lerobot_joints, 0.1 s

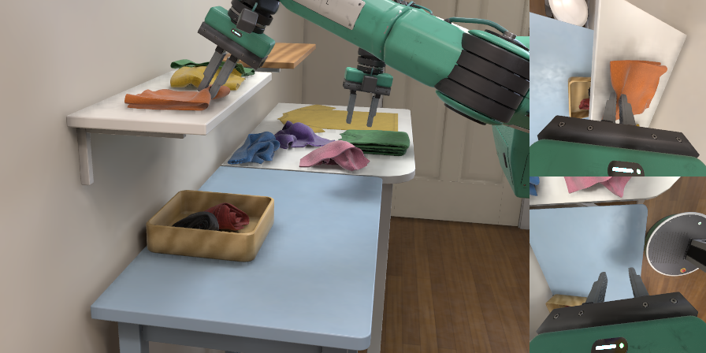R joints 110 43 -95 127 -81 85 -17, 457 -135 985, 14 4 -99, -98 -17 -15, 40. L joints 121 59 -98 90 90 -82 121, 677 411 1146, 50 0 -87, 87 0 50, 7. Torso joints 537. Base. Camera 376 1408 1328, 19 -93 -31, -98 -21 1
{"right_j1.pos": 109.5, "right_j2.pos": 43.2, "right_j3.pos": -94.9, "right_j4.pos": 126.8, "right_j5.pos": -81.5, "right_j6.pos": 84.9, "right_j7.pos": -16.6, "right_grip.pos": 37, "left_j1.pos": 120.7, "left_j2.pos": 58.9, "left_j3.pos": -98.1, "left_j4.pos": 90.2, "left_j5.pos": 90.0, "left_j6.pos": -82.5, "left_j7.pos": 121.4, "left_grip.pos": 6, "t1.pos": 536.9, "forward.pos": 0.0, "left.pos": 0.0, "turn_left.pos": 0.0}

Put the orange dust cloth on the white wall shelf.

{"right_j1.pos": 109.5, "right_j2.pos": 43.2, "right_j3.pos": -94.9, "right_j4.pos": 126.8, "right_j5.pos": -81.5, "right_j6.pos": 84.9, "right_j7.pos": -16.6, "right_grip.pos": 37, "left_j1.pos": 120.6, "left_j2.pos": 59.0, "left_j3.pos": -98.1, "left_j4.pos": 90.4, "left_j5.pos": 90.0, "left_j6.pos": -82.4, "left_j7.pos": 121.5, "left_grip.pos": 20, "t1.pos": 536.9, "forward.pos": 0.0, "left.pos": 0.0, "turn_left.pos": 0.0}
